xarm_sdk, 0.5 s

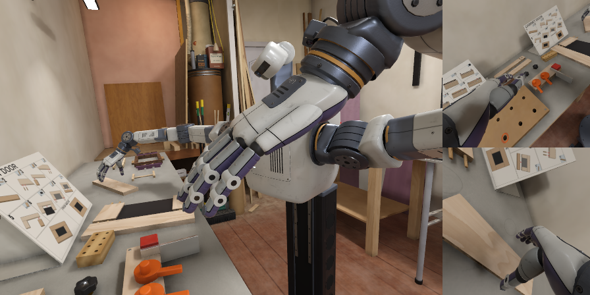R 418 -831 63, 8 -33 -94, 98 22 1, 96, tips 15 -9 124, 21 103 125, 4 103 125, -13 104 122, -28 101 104. L 467 271 283, -14 -21 -97, -82 57 0, 36, tips 68 -88 86, 32 -134 106, 5 -144 112, -22 -135 107, -47 -114 93. Base. Camera 668 450 386, -61 -77 -18, -77 63 -8
right.set_servo_cartesian([417.6, -831.2, 63.2, 179.7, 19.8, 102.6])
right.set_gripper_position(850)
right.move_thumb(15.1, -9.5, 123.8)
right.move_index(21.5, 102.9, 124.6)
right.move_middle(3.7, 102.8, 125.2)
right.move_ring(-12.9, 104.0, 121.9)
right.move_little(-27.8, 100.8, 104.2)
left.set_servo_cartesian([467.5, 271.3, 282.5, -179.8, -14.8, -124.8])
left.set_gripper_position(321)
left.move_thumb(68.4, -87.7, 86.4)
left.move_index(32.4, -134.4, 105.8)
left.move_middle(5.5, -143.6, 112.1)
left.move_ring(-21.5, -135.0, 106.6)
left.move_little(-46.6, -114.2, 93.0)
base.move(0.0, 0.0, 0.0)

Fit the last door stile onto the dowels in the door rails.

right.set_servo_cartesian([416.0, -834.3, 62.5, 179.8, 19.9, 102.1])
right.move_thumb(15.1, -9.6, 123.7)
right.move_middle(3.7, 103.0, 125.2)
right.move_ring(-12.8, 103.4, 121.9)
right.move_little(-28.1, 102.7, 103.8)
left.set_servo_cartesian([467.2, 271.8, 282.5, -179.8, -14.8, -124.8])
left.set_gripper_position(317)
left.move_thumb(67.9, -88.3, 86.6)
left.move_index(32.3, -133.6, 106.5)
left.move_ring(-21.4, -135.1, 107.1)
left.move_little(-46.5, -113.4, 92.7)
